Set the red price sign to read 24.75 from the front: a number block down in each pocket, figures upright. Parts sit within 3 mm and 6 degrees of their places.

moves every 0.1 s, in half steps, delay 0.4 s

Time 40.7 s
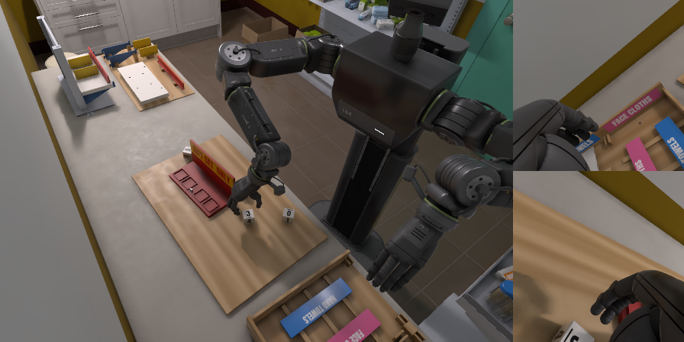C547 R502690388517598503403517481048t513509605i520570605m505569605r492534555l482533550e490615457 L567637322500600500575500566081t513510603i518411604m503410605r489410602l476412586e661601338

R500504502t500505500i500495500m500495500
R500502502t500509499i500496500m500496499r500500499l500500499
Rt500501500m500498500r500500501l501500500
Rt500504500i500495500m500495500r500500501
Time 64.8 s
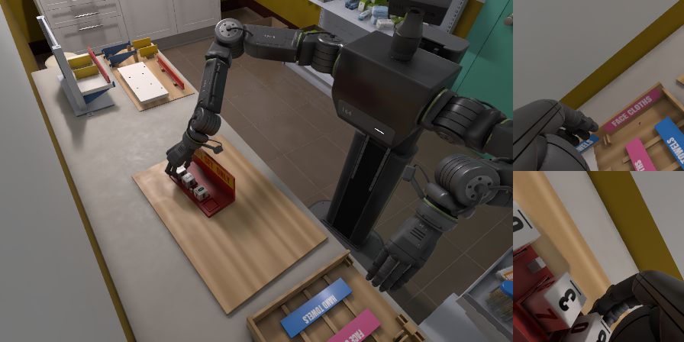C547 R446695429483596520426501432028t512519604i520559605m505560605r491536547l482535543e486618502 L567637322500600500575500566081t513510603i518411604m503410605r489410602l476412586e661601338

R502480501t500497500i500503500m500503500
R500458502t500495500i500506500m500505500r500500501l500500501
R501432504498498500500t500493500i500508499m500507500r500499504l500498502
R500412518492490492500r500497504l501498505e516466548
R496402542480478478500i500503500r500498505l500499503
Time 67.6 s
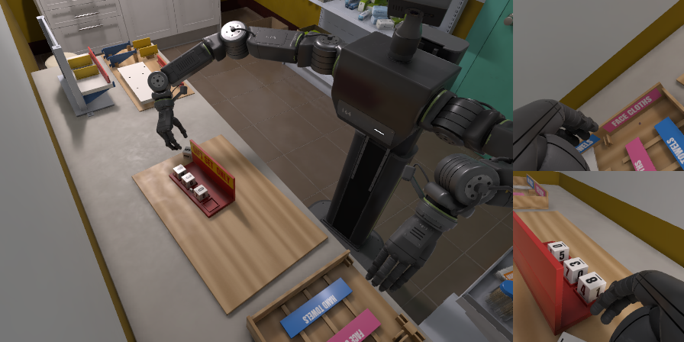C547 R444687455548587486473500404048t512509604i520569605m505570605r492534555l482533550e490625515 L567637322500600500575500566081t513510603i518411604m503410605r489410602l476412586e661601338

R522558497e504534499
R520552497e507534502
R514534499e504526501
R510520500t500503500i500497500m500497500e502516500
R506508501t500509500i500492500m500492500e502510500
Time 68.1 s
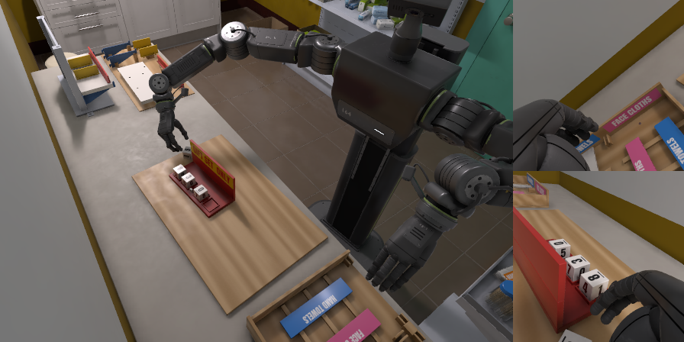C547 R445690455548587486473500404048t512509604i520569605m505570605r492534555l482533550e491627515 L567637322500600500575500566081t513510603i518411604m503410605r489410602l476412586e661601338

R504504499t500502500i500498500m500497500
Rt501509499i499496499m500496499r500500499l500500499
Rt500501500i500497500m500498500r500500501l501500500
Rt500504500i500495500m500496500
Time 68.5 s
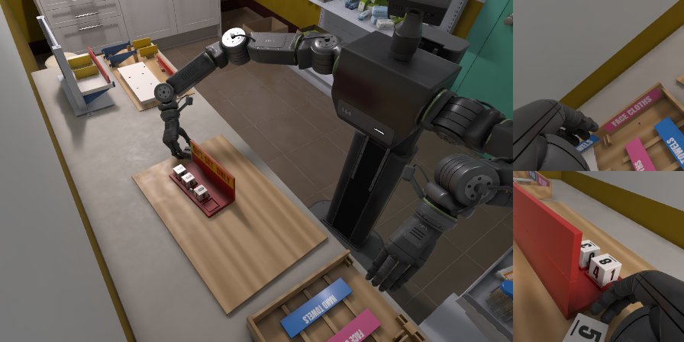C547 R448697455548587486473500404047t512509604i520569605m505569605r492534555l482533550e491631515 L567637322500600500575500566081t513510603i518411604m503410605r489410602l476412586e661601338

Rt500503500i500496500m500496500
Rt500503500i500498500m500499500r500500499
R502496501t501514497i499493499m500494499r500500498l500500499
R502486501t502525492i499488497m500489497r500500497l500500498
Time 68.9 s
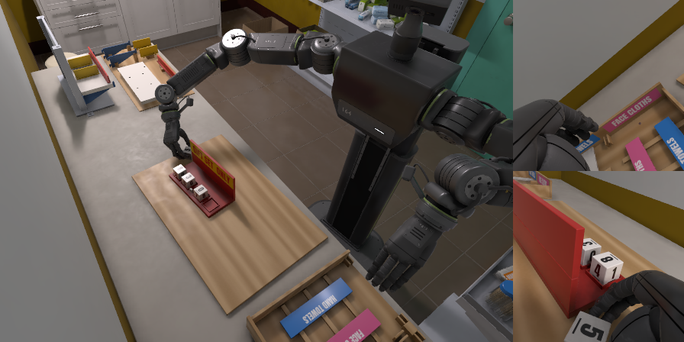C547 R448698454548587486473500404033t513517604i520563605m505563605r492534555l482533550e492632515 L567637322500600500575500566081t513510603i518411604m503410605r489410602l476412586e661601338

R502470501t503527490i498486496m500488495
R502438501t502524492m500487496r500500498l501500498
R502408500t502521494i499487497m500489497r500500498l501500498
R504376499t502518495i499489498m500491498r500500498
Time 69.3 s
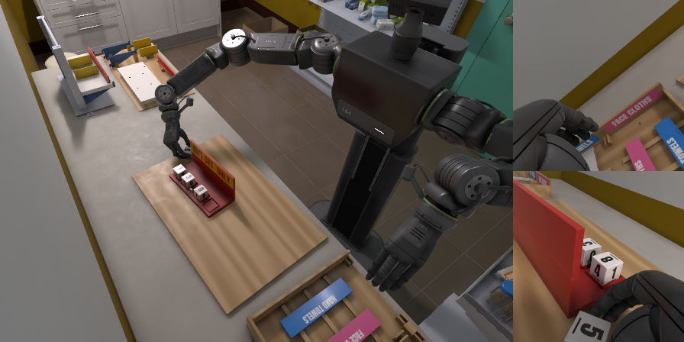C547 R448698454548587486473500404029t513519604i520560605m505561605r492534555l483533550e492632515 L567637322500600500575500566081t513510603i518411604m503410605r489410602l476412586e661601338

R507354494501498504500t501515496i499492498m499493498r500500498l500500498
R519346475503496514500t501511497i499494498m499495498r500500498l500500498
R533354451507490527500t501507499i500495499m500496499r500500498
R556384416511484547500t501506499i500496499m500497499r500501498l500501499e504460509 Le498498500
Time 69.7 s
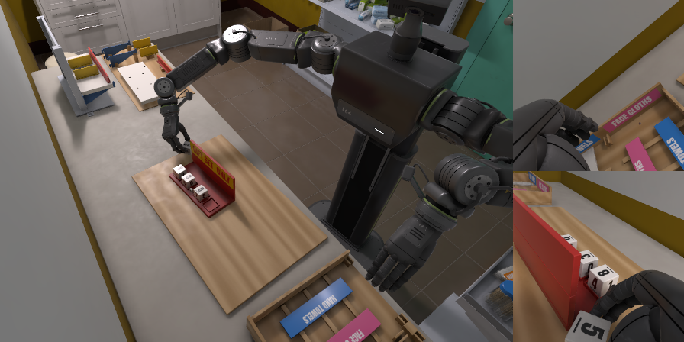C547 R448689455548587486473500404027t513520604i520559605m505560605r492534552l483533547e492629518 L567637322500600500575500566081t513510603i518411604m503410605r489410602l476412586e661601338

R573422387513480563500t501510498i500494499m500495498l500501499e496464493
R588464369512476575500t501512498
R592498362511476580500i499494499r500501499l500501499
R594526362508474583500t501513497m500495499
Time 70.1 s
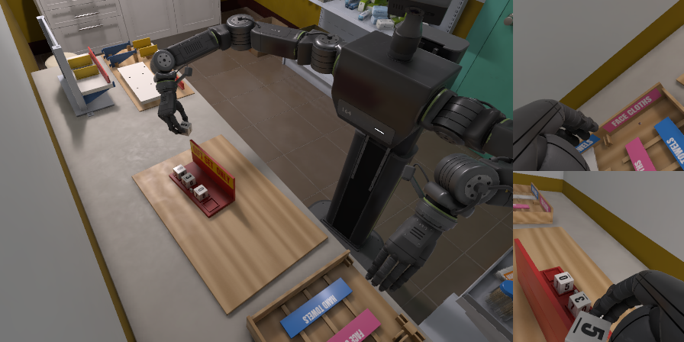C547 R450665451542590489475500403028t512519604i520560605m505560605r492534550l482533545e495622523 L567637322500600500575500566081t513510603i518411604m503410605r489410602l476412586e661601338

R592546364503474582500t501512497r500501499
R589562369501474578500r499501499l500501499
R587574374498474577500t501510498e464522379
R583586377495476573500e469540365 Le500500500
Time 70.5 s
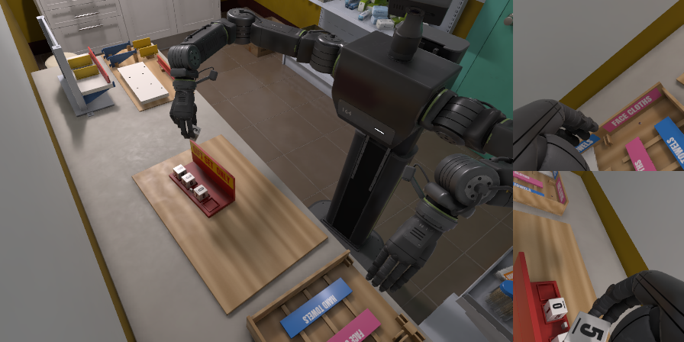C547 R462656431503600501487501401028t513519605i520559605m505560605r492535549l482534544e493617521 L567637322500600500575500566081t513510603i518411604m503410605r489410602l476412586e661601338

R580594382493476572500t501509498
R578604388491478566500i500494499m500495499
R572612398490478562500
R560612417490482552500e523598385
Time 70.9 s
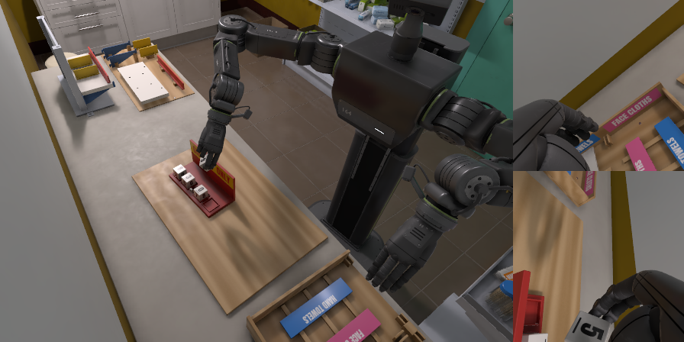C547 R475665408457590501501501400028t513520604i520560605m505560605r491536547l482535543e487618505 L567637322500600500575500566081t513510603i518411604m503410605r489410602l476412586e661601338

R544604438492486541500i499495499m500496498e530588410
R528584464494492526500t500509498i499496499e525562442
R515562484e519546469
R505540497t500510498i499495499
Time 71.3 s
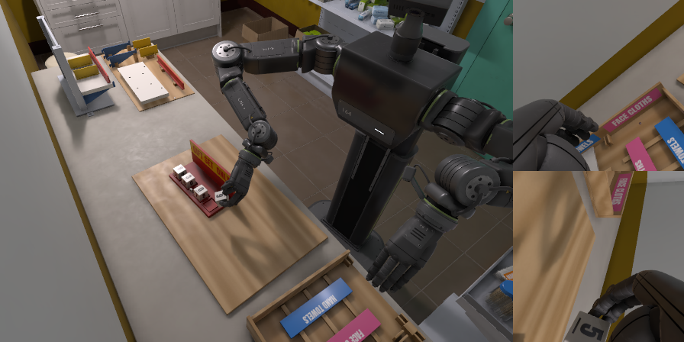C547 R486681388426566490514500401028t513519604i520559605m505560605r491536547l482535543e485630481 L567637322500600500575500566081t513510603i518411604m503410605r489410602l476412586e661601338

R500526502t501512498i499494499m499495499
Rt501514497i499493499m499494499
hold
Rt501512497
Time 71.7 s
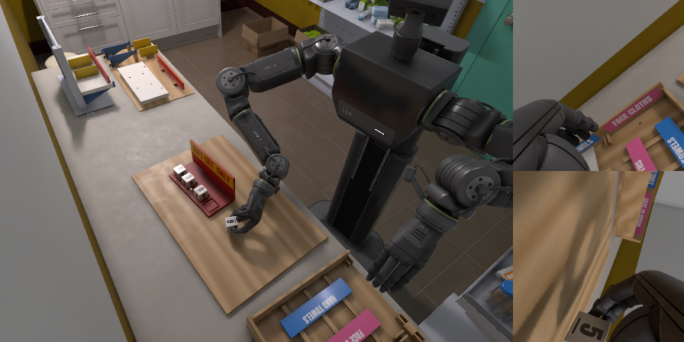C547 R492695379416551482520499402028t513519604i520559605m506560605r491536547l482535543e489641469 L567637321500600500575500566081t513510603i518411604m503410605r489410602l476412586e661601338

Rt501510498i500494499m500495499
Rt501509499i500495499m500496499
Rt500508499i500496499m500497499
Rt500507499l500500501
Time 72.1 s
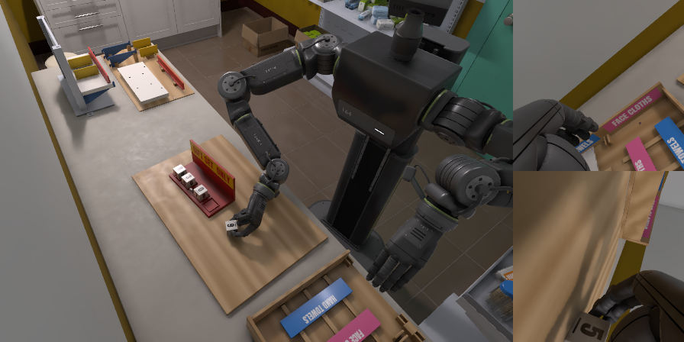C547 R492698378416551482521500402028t513519604i520559606m505560605r491536547l482535543e490644469 L567637322500600500575500566081t513510603i518411604m503410605r489410602l476412586e661601338

R499500504t500505499i500497499m500498499r500500501l500499501
Rt500504499i500498499r500499502l501499502
Rm500499499r500499503l501499502
Rt500507499i499497500m500498500l501499502
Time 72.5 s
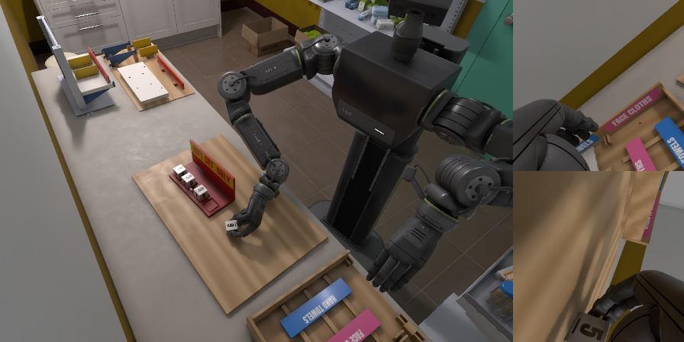C547 R492698379416551482520500402028t513519605i520559606m505560605r491536547l482535543e490644469 L567637322500600500575500566081t513510603i518411604m503410605r489410602l476412586e661601338

Rt501511498i499495499m500496499l500500501
Rt501515496i499493498m500493498r500501499l500501499
Rt501513497i499493499m500494498r500501498
Rt500506499i500497500m500497499r500500499l500500499
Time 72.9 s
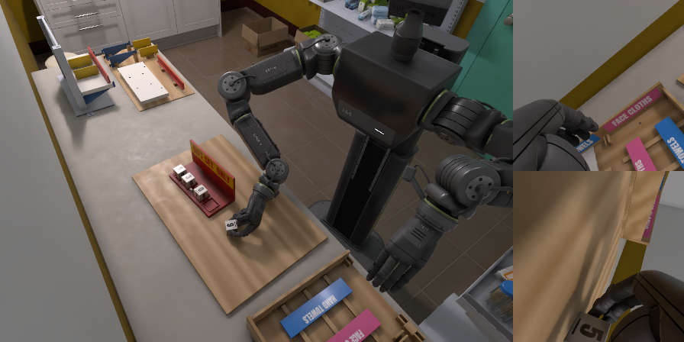C547 R492698379416551482520500402029t513518605i520560605m505560605r491535549l482534545e490644469 L567637322500600500575500566081t513510603i518411604m503410605r489410602l476412586e661601338

R500500502t500499500i500500501m500501500r500499501l500499501
Rt500499500i500501500
Rt500498500i500502499m500502500
R499492504500498500500t500498500i500502499m500502500
R499478504500492500500t500497500i500503500m500503500
R497460505503480495500t500495500i500505500m500505500r500500501l501500501
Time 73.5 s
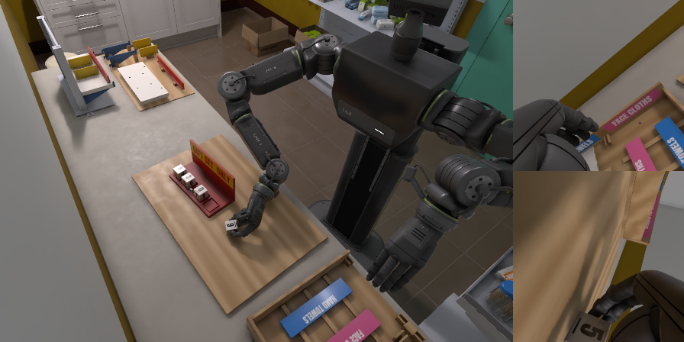C547 R492698379416551482520500402030t512518605i520560606m505561605r491535550l482534545e490644469 L567637322500600500575500566081t513510603i518411604m503410605r489410602l476412586e661601338

R496446507505462488500t500493500i500507500m500507500r500500502l501499502
R492438510508440482500l501499503e472410569
R491436515513422476500r500500502l500500503
R491440515516410473500l500500501
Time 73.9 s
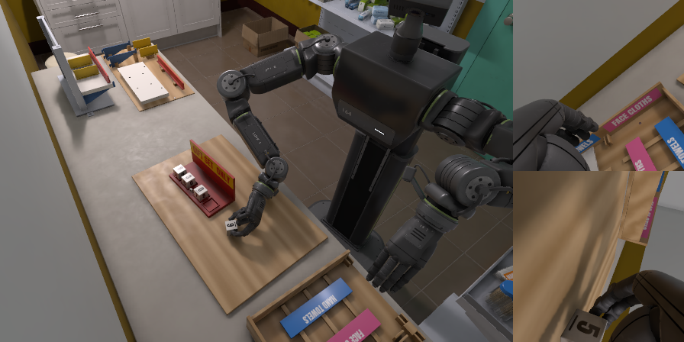C547 R492697379416551480523500403035t512515605i520563605m505563605r491535550l481534546e490643470 L567637322500600500575500566081t513510603i518411604m503410605r489410602l476412586e661601338

R491446513519406475500r500500502l500500501
R487450507521406476500l500500501e518336448
R483454506524406482500e529366417
R482464509530404487500e527428409
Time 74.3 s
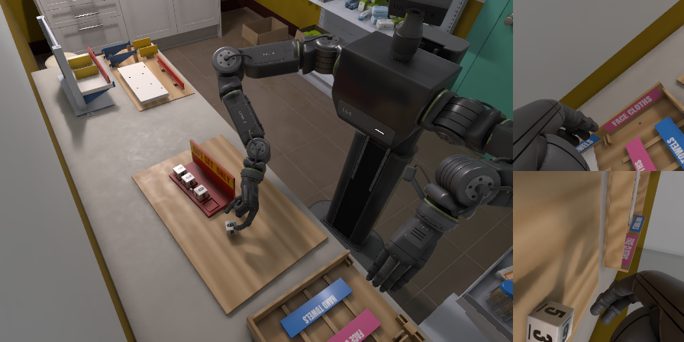C547 R491687379433560457555502417047t512509605i520569605m505570605r491535553l482533549e485630480 L567637322500600500575500566081t513510603i518411604m503410605r489410602l476412586e661601338

R484480510535404491500r500499501e519494411
R484502510534410496500e514544412
R485524508531420501500e513576410
R491538506523440503500e514576424
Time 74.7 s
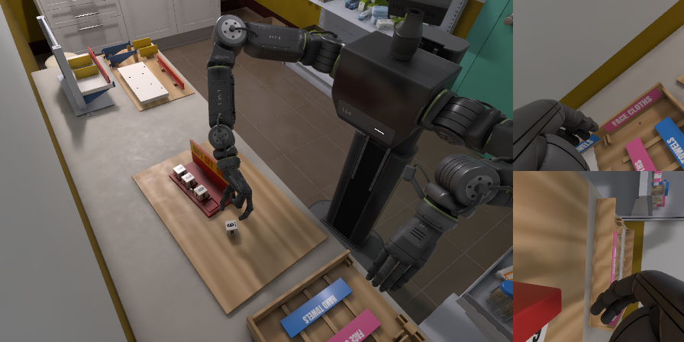C547 R491680379472573437591500459048t512509605i520569605m505570605r491535555l482533550e487605476 L567637322500600500575500566081t513510603i518411604m503410605r489410602l476412586e661601338

R497542505515462503500e511568446
R501534504e507544471
Re504522483
hold
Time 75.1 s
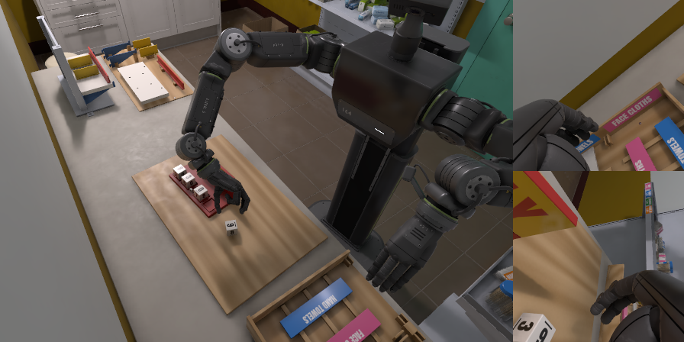C547 R490681381505584446599500510048t512509605i520569605m505570605r491534555l482533550e489607462 L567637322500600500575500566081t513510603i518411604m503410605r489410602l476412586e661600338

hold
hold
R500486502
R500468502
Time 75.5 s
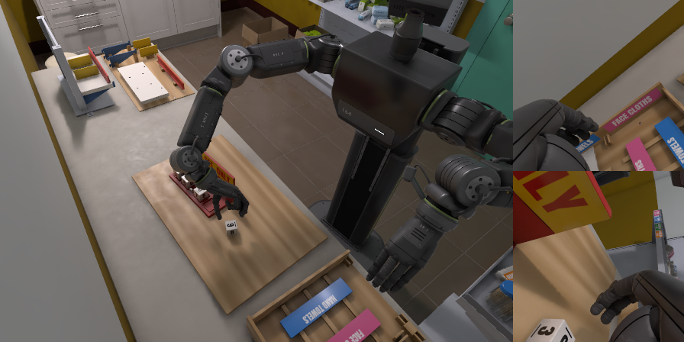C547 R490686381511586451598500522048t512509605i520569605m505570605r491534555l482533550e491616456 L567637322500600500575500566081t513510603i518411604m503410605r489410602l476412586e661601338

R501436504
R501408504
R501390504
R500388502
